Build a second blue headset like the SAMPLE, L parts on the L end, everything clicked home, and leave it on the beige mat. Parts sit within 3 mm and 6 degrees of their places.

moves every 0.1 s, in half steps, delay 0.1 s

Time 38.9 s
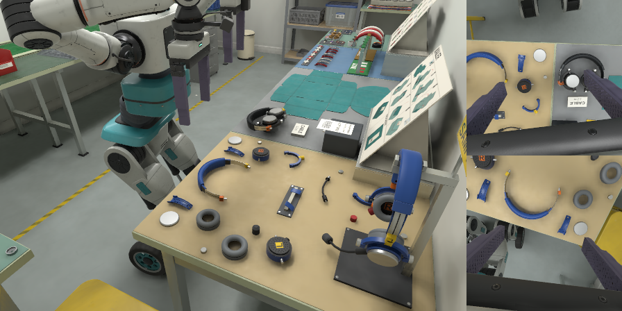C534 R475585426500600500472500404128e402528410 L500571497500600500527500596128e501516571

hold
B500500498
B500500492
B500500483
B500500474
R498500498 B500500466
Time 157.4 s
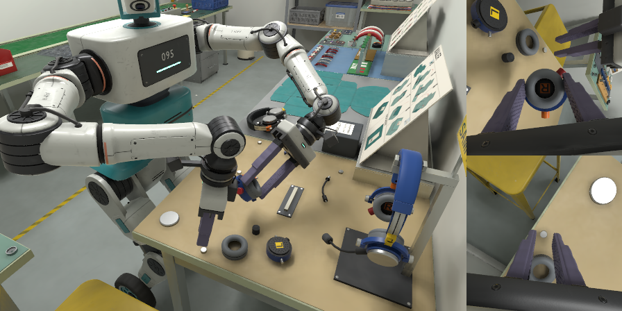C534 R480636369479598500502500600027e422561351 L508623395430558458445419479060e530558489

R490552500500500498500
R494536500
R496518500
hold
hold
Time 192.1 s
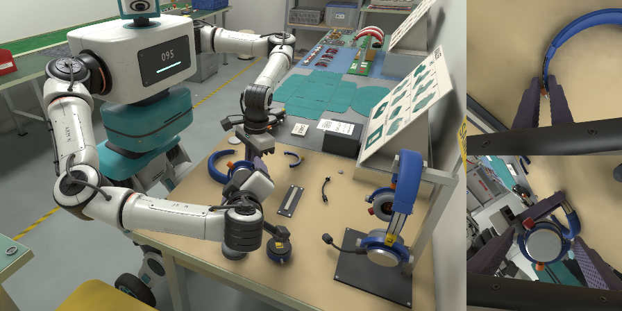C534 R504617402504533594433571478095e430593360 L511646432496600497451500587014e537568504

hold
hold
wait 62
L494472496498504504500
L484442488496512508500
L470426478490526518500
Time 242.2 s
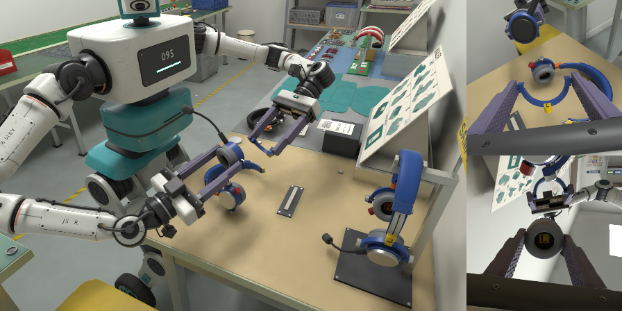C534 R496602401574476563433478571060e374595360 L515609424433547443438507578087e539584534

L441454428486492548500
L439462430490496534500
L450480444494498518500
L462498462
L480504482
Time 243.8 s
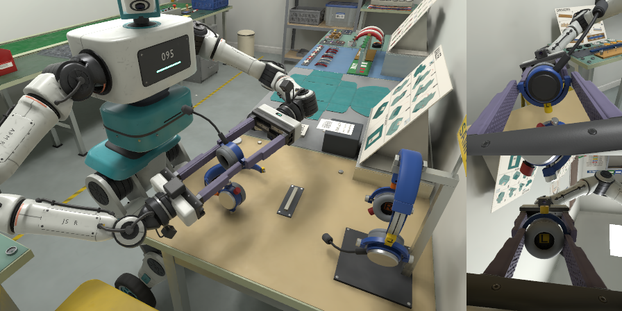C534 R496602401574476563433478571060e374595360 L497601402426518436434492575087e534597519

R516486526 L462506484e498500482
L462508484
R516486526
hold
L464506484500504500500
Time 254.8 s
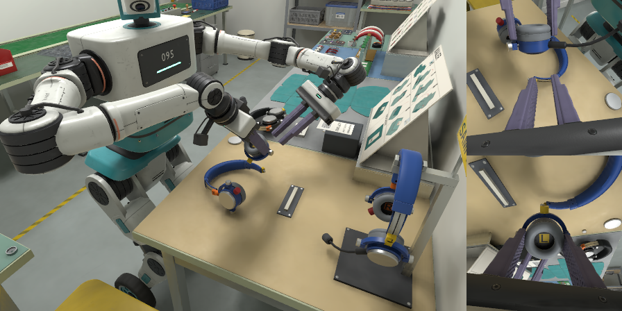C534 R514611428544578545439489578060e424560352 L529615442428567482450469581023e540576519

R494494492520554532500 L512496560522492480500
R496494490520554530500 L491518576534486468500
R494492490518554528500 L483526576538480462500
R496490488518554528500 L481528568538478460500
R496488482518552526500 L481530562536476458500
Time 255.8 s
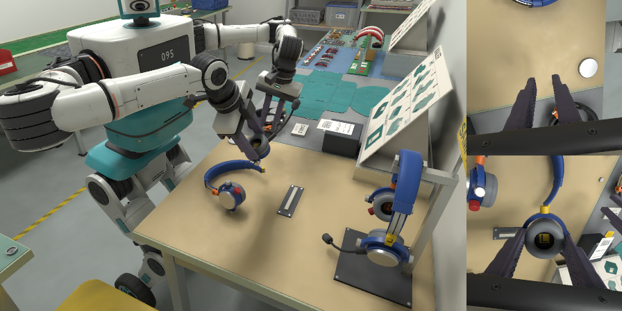C534 R515607420540585534529453583060e426551354 L525625476487598512409483539026e540563543

L480544554510486474500
L488540536
R502500500 L496524518502498500500
L498508506
hold
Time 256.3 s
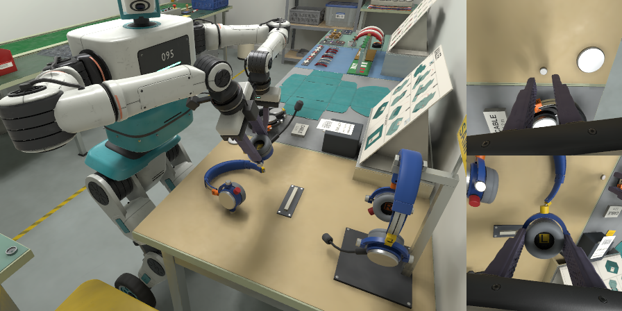C534 R516607419540585534529453584060e426552354 L521636488506598520404500527026e539565546

hold
L502528504
L504554510
L504552510e498514510
L502536506e498510502
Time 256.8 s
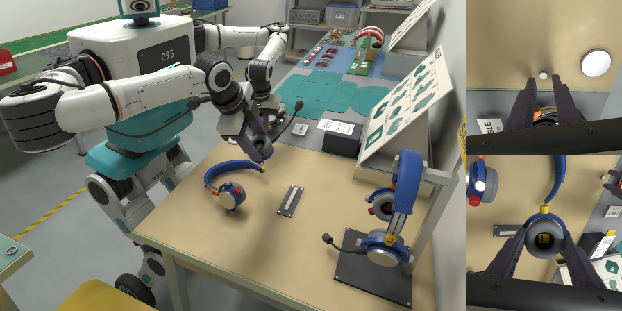C534 R516607419540585534529453584060e426552354 L522643490505598520404499527026e539568547

L502516502
hold
L500500500
L498500500500502500473
hold
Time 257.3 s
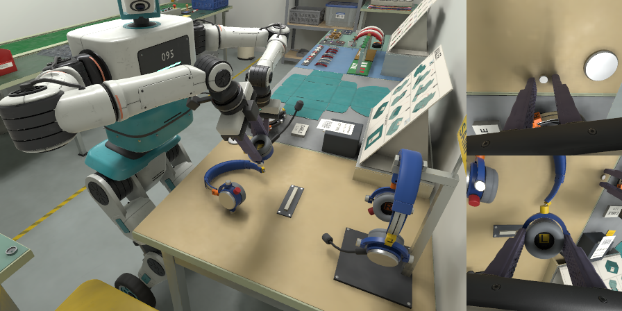C534 R516607419540585534528453584060e426552354 L522646490505598520404500527026e539570548

L500500500
hold
hold
hold
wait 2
L500470488494498500500
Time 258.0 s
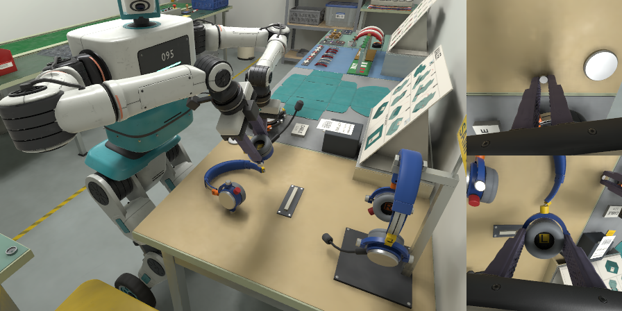C534 R516607419540585534528453584060e426552354 L522646490505598520404500528013e539570548

L498438474486496502500
L498424450470492506500
L495422428454488512500
L495428418444486516500
L495436418440486516500
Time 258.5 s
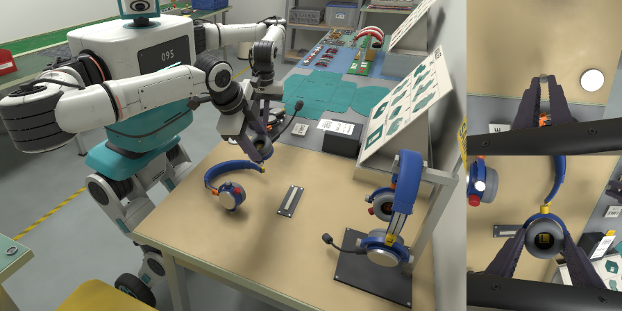C534 R516607419540585534528453584060e426552354 L521629477499600493402500521013e537565554

L495440420440486518500
L495440420438486521500e469510562
L495440416438486523500e472510546
L495440410442488524500
L495446404450492522500
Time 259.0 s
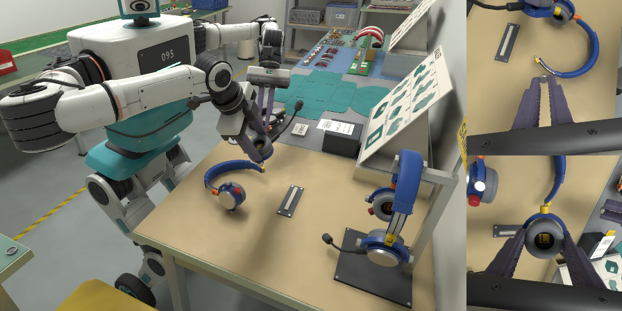C534 R516607419540585534528453584060e426552354 L520612454486578439401490510013e530567569

L493456402462494516500
L491480420478496508500
L492502444
L494508470
hold
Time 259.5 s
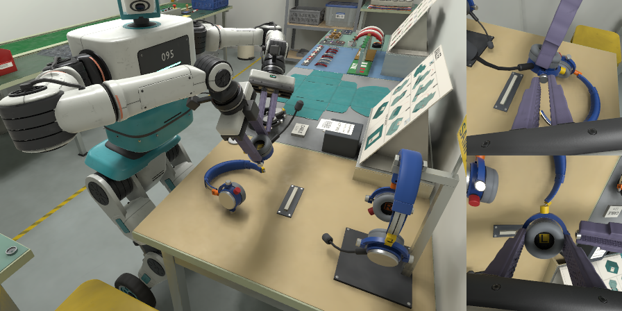C534 R516607419540585534529453584060e426552354 L518605433481560422402482509013e534572561

hold
hold
L502502500
L504504498
L502504498
L500504496
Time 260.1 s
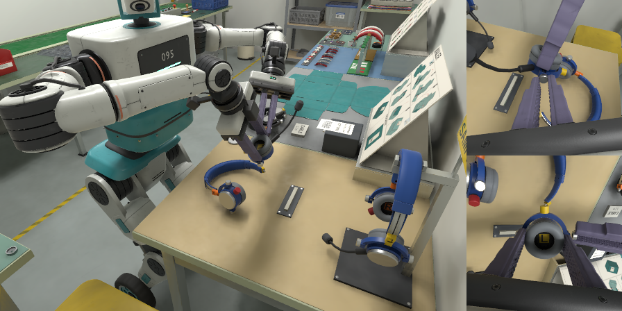C534 R516607419540585534528453584060e426552354 L518606433482560422402482509013e535572560

L498504494
R500498500 L498504494
R500494508504498498500 L498504492
R502488516506498496500 L496506490498500500500
R504482528508496494500 L494508486
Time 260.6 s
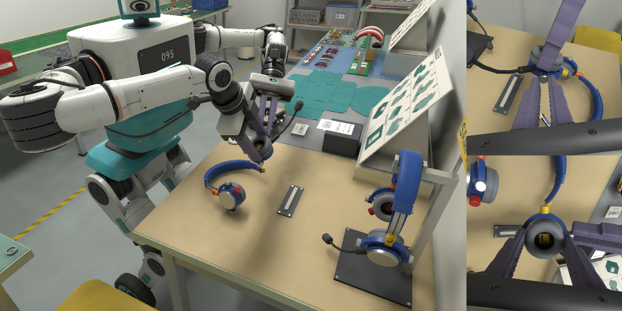C534 R516608419540585534529453584060e426552354 L518607431482560422402482509013e535573559

R506476536512494494500 L492510484
R504476538 L492510482
R504478536514492492500
hold
L492514482
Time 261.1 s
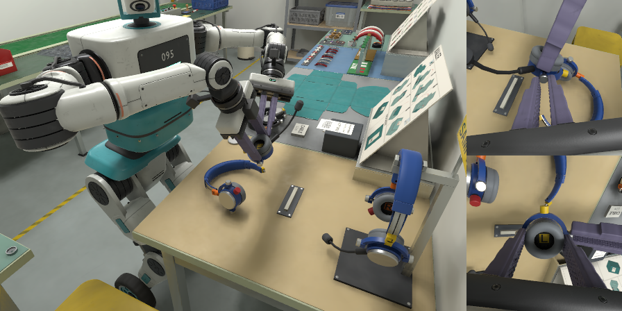C534 R516607419540585533529454584060e427551354 L518606431482559422402482509013e535573559

R504480534514494494500 L492514484
R504486526512496496500 L494510488
R504492516508496496500 L496508492502500502500
R502498506506498498500 L498506494
R500500500504500498500 L500504498502500500510
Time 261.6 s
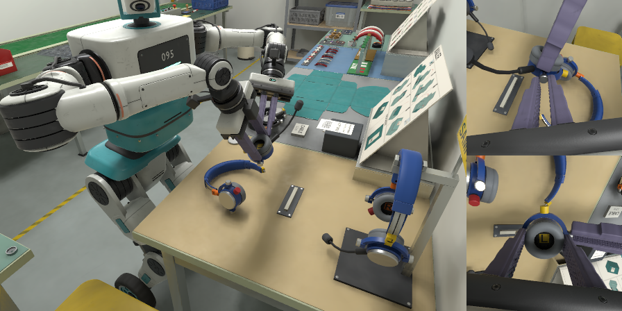C534 R516607419540585533529454584060e427552354 L518607431482560422402482509013e535573559

R500500500502500498500 L500502498
R500498500
L500500500
hold
hold
R498500498502498500500 L500498504
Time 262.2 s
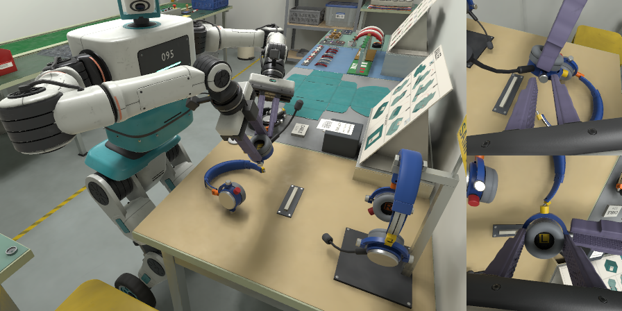C534 R516607419541585534528453583060e426552354 L518607431482560422402482509023e535573558

R492498494510490494500 L502490528502500502500
R486494492520480484500 L500484554510500504540
R480492490532470476500 L489500576528496508540e486468534
R480492488538466472500 L479522588546494512540
R482492488540466468500 L475534584556492514540
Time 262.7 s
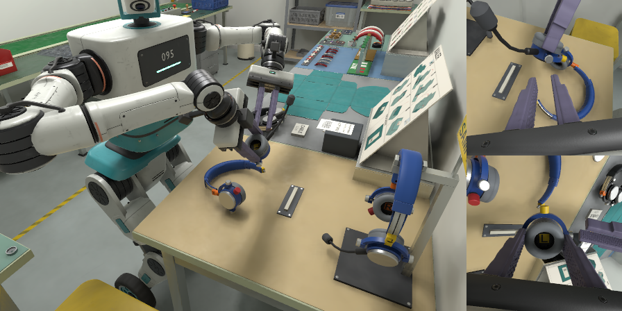C534 R513606418543574552511439578060e416561350 L517605442481567428403478505023e533569565

R484492490538468464500 L475538576560490514535
R484492490538470462500 L475538570560488512500
R482490490540472462500 L477536568560486508500
R482490492540474460500 L477536566560484504500
R482490490540476458500 L477536564560484502500
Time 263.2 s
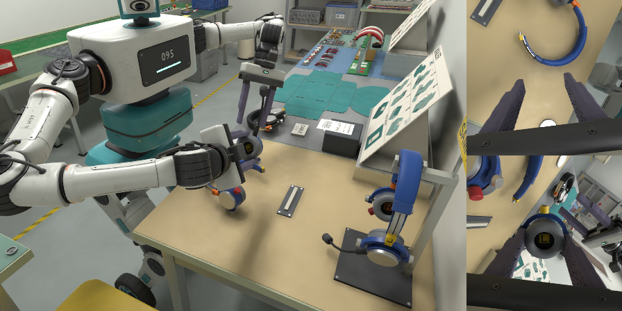C534 R508604414541533585467418547060e406581350 L511615463478593470406471480064e536563557

R480490488540480458500 L477540566560484500500e517482432
R480490488540484460500 L475542570558484496500e513488434
R480492490532488468500 L473548574556486494500e509496438
R484494492522492478500e516532516 L473554574548488494500e508510452
R492496494512496488500e510512508 L476548558530492496500
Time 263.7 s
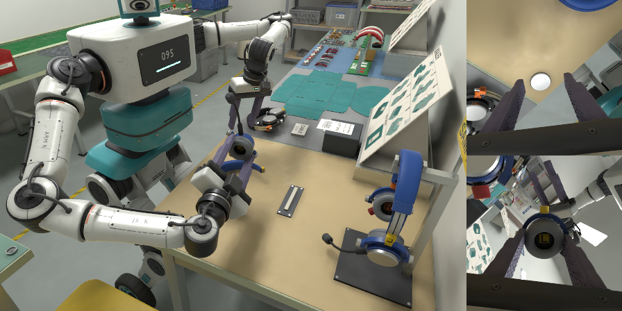C534 R502602411528484595431428508060e410600357 L503628484481595525412494453064e541560537

L482540538510498498500
R498500502 L490524518
L498506504500500500500
R500500500 L500500500
hold
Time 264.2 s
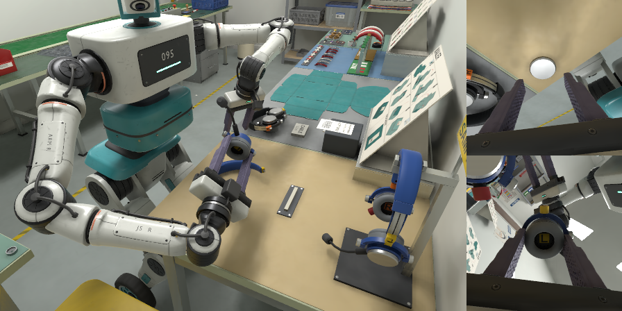C534 R501601410526480595428430505060e411600358 L500635491482593533413500451064e541563538

hold
L496528508
L492554516
L492552516
L494536512
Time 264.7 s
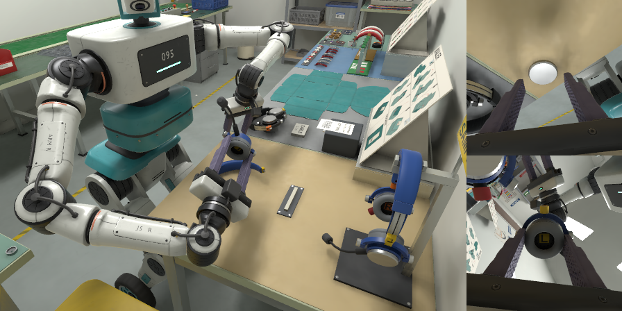C534 R501601410526480595428430505060e411600358 L499643494481593533413500451064e541566539

L496520506
L500506502
hold
L500498500500500500460
L500500500500500500460
L500500500500500500460
hold
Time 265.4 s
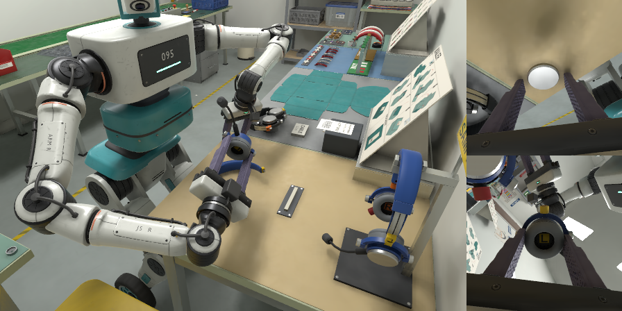C534 R501601410526480595428430505060e411600358 L498646495481593533413500451064e541569540

L500500500500500500460
L500500500500500500490
L500500500500500500490
L500500500500500500490
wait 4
L502470486494502502500
L504438466486504504500
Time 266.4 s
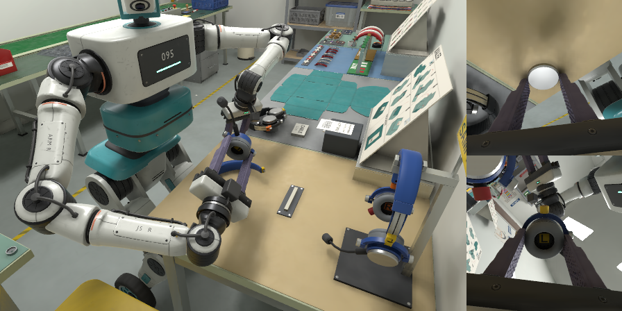C534 R501601410526480595428430505060e411600358 L498644493481593531412498452050e541568540

L505428438470508510500
L507428414454510516500
L509434406442512516500
L509442406436514515500
L507446410436514513500e484510556
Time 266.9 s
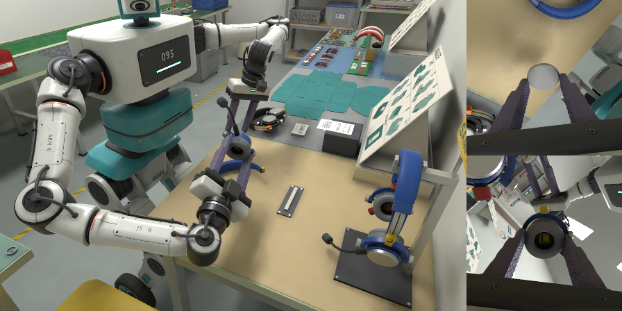C534 R501601410526480595428430505060e411600358 L500626474472596497410473466050e539563547

L507448412436512509500e484510554
L507450412434510505500
L507450410434510503500
L509448404434508499500
L507446398434504497500
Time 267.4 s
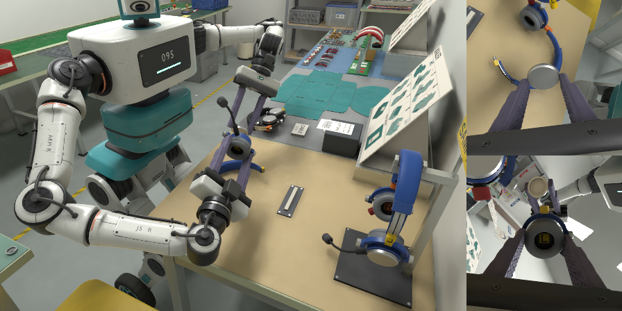C534 R501601410526480595428430505060e411600357 L502612449464576446410457499050e535568559

L505450394444502496500
L501458396456502496500
L495476414476500498500
L489494438
L492502468498500500500
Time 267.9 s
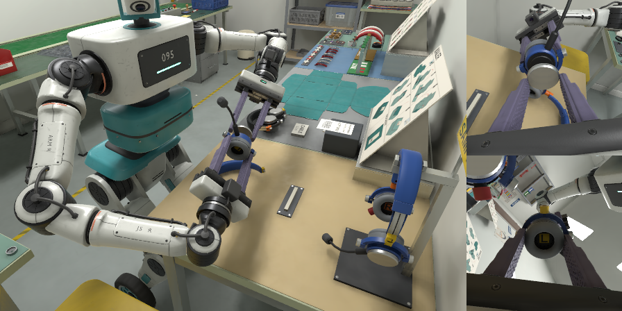C534 R501601410526480595428430505060e411600357 L503601423464551421409463517050e537576551

L498502490
hold
hold
L500500498
L502502496
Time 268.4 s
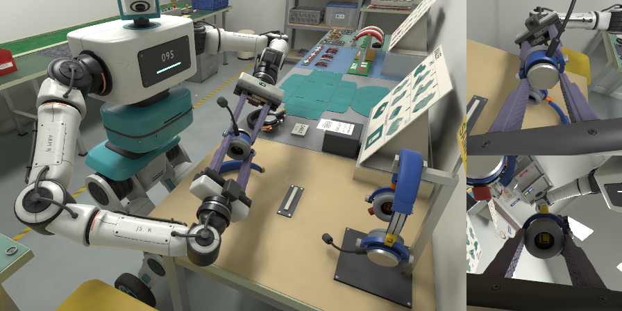C534 R501601410526480595428430505060e411600357 L502602420464550421409463517050e538576547

L500502494
L498502494
L498502492
R500500502 L498502490e504488492
R502498508 L496502490e502494488
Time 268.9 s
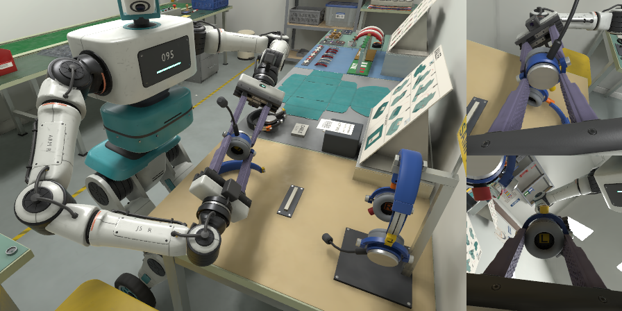C534 R501601410526480595428430505060e411600357 L502602418464550421409463518050e539577545

R502494518502498500500 L494500488e502502488
R502494528502496498500 L492502482498500500500
R502492536 L488502476496500500500
R502490540
hold
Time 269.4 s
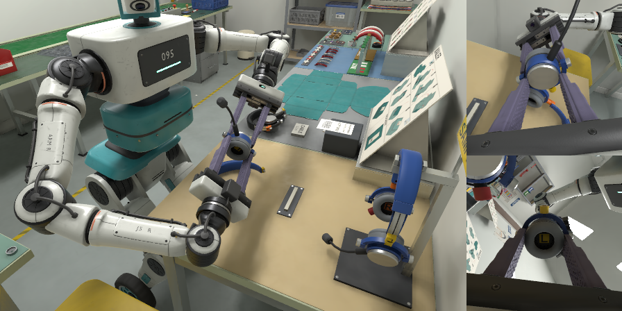C534 R501601410526480594428431505060e411600358 L502602418465550421409463517050e539576544

hold
hold
R504494526 L492502482
R502496516 L496502488498500500500
R502500508500498500500 L498502494500500500500
R500500504500500500500 L500502500500500500540
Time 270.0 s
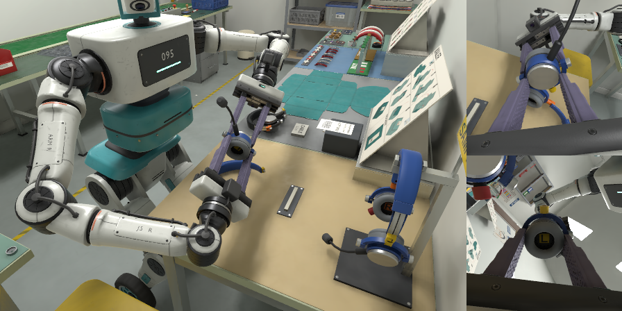C534 R501601410525480595428431505060e411600358 L502602418465550421408463517050e539576545

R500500502 L500502500500500500540
L500502500500500500540
L500500500500500500540
L500500500500500500540
L500500500500500500526
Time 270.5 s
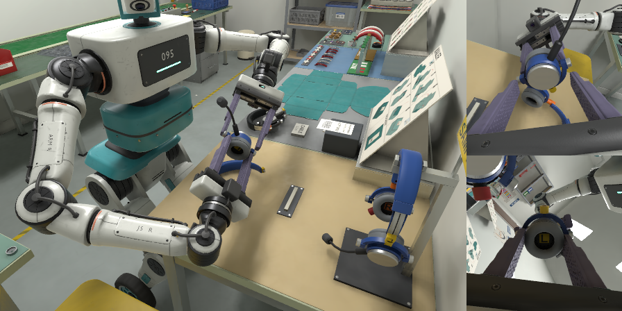C534 R501601410526480595428431505060e411600358 L502602418465550421408463517090e539576545

hold
hold
L500500498500500502500
L498498492498496512500
L498494482496490522500
L498494478496488528500
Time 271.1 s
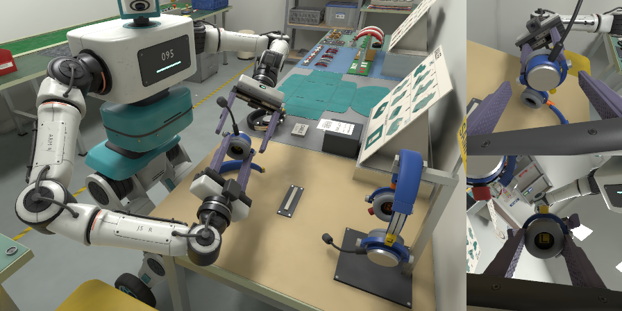C534 R501601411525480595428431505060e411600358 L502602417464549420410460516110e539577545

L496494476496488530500
L496496478496490524500
L496500482498494514500
L498500490
hold
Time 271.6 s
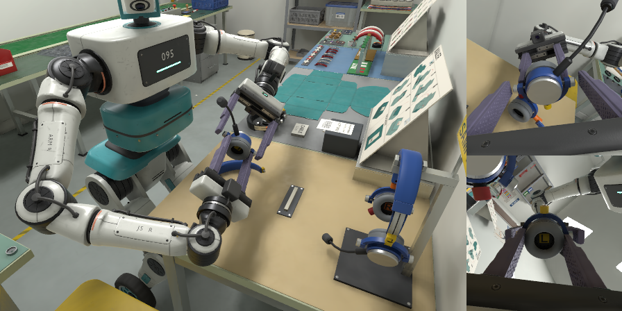C534 R501601410526480595428431505060e411600358 L501601411462538416420441509110e539581542

L500500500
L500500500498500500460
L500500500498500500460
L500500500500500500460
hold
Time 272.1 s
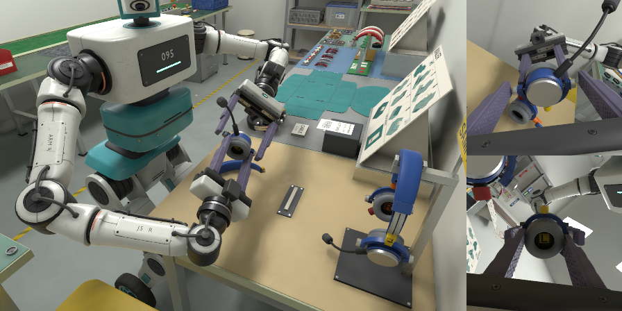C534 R501601410526480595428431505060e411600358 L501601411462537415420441510110e538582542

hold
L498500500500500500460
L498500500500500500460
L498500500500500500460
hold
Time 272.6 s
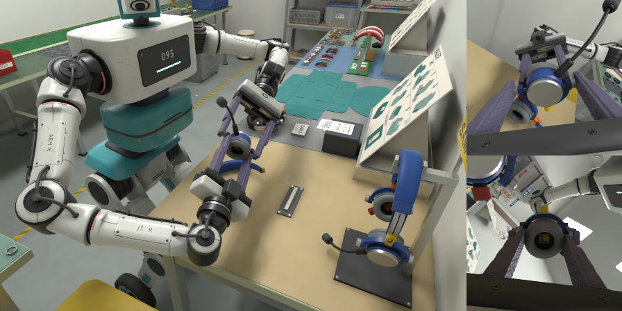C534 R501601410525480595428431505060e411600358 L501601411463537415420441509095e538582542

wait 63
R502500500500500502510
R502500500500500502508
hold
R502500500500502500500
R500500500
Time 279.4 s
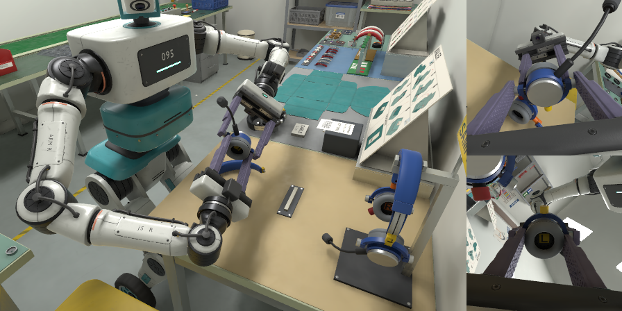C534 R501601410525480595428430504066e411600358 L501601411463537415420441509095e539582542

hold
R498502492
R492506470
R488510452
R486512444
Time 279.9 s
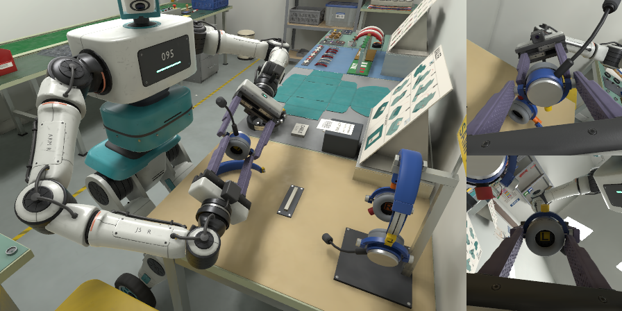C534 R500602408526480595428430505068e411600358 L501601411462537415420441509095e539582542

R490514458496500506464
R502516496486500518500
R514518530476502532500 L508494508
R520518542470506544500 L528484528504498500500
R520520542466508550500 L548474550508496500500
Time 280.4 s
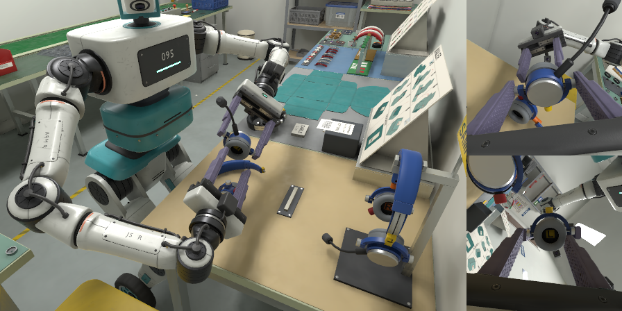C534 R500606402528493596439422513066e409596356 L501601411463537415420441509095e538581542

R516520540464512550500 L563464565512492500500
R516518536462518550500 L573460575516490502500
R516518532464522550500e506434484 L575458577520488502500
R516518530466524548500 L577458577520486500500
R514516528466526546500 L577458577520484500500
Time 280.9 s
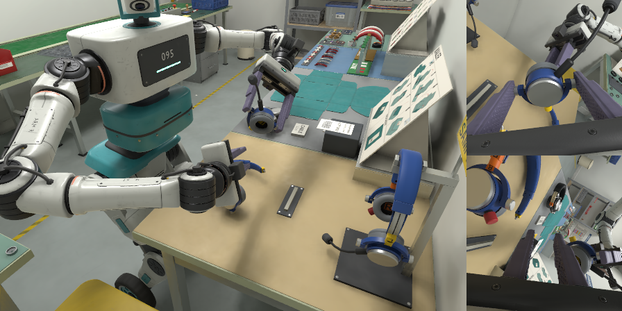C534 R505611413533539586484413546032e408580350 L519591429469548418420440495095e535573558

R512516530464530544500 L579458577520482502500
R512516528464534542500 L579460577522482502500
R514516528464538540500e532460504 L579458577522482500500e486464524
R514518528464540538500e578424525 L577458577520484500500e490466520
R516518528462542536500 L577458577518484500500
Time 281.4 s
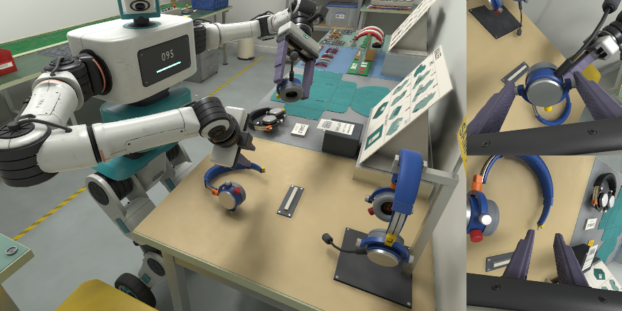C534 R508616421531577556534436569032e420565351 L540580451482563425423443471095e531564568

R516516526462544530500 L577460577514484498500
R514518530462544526500 L567464567512488498500
R516518530460546522500 L552472552508492500500
R518522534460548518500 L536482536504496500500
R518526540460546514500 L516490516502498500500
